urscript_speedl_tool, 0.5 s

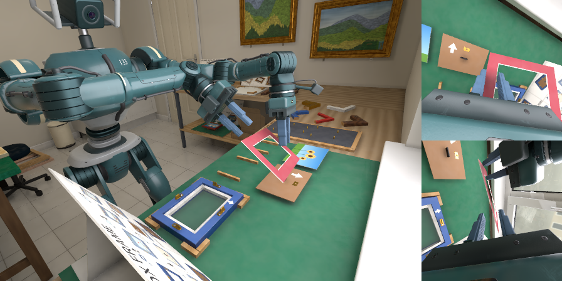R 64 216 538, 65 61 -45, 59 -78 -21, 30. L 185 280 568, 2 97 -24, -51 -19 -84, 25. Base. Camera 496, -4 42 91, 100 9 0

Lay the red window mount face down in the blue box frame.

speedl(in_tool([0.019, 0.002, 0.003, -0.03, -0.12, -0.07]), a=5) # right
rq_move(185) # right
speedl(in_tool([0.001, 0.001, 0.000, 0.00, 0.00, 0.00]), a=5) # left
rq_move(202) # left
set_base([0.000, 0.000, 0.000])
